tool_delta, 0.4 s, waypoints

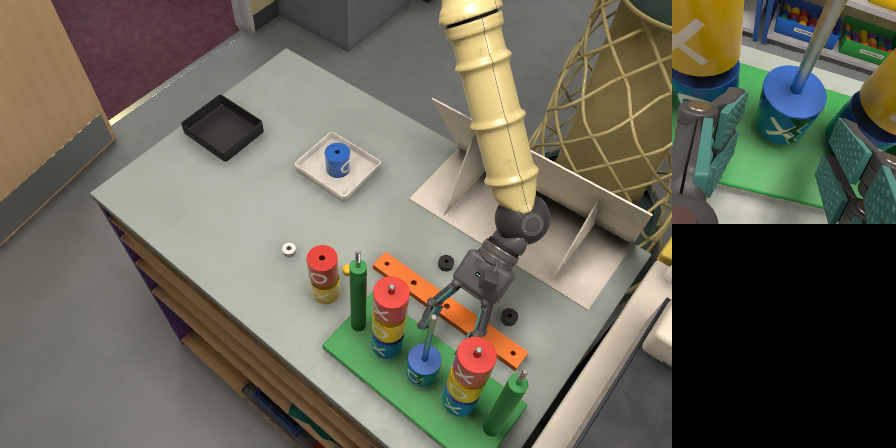R 156 950 435, -52 62 -59, -75 0 66, 63. Camera 1045, -3 82 57, 100 3 0

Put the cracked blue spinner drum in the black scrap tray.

R503502547500500500500
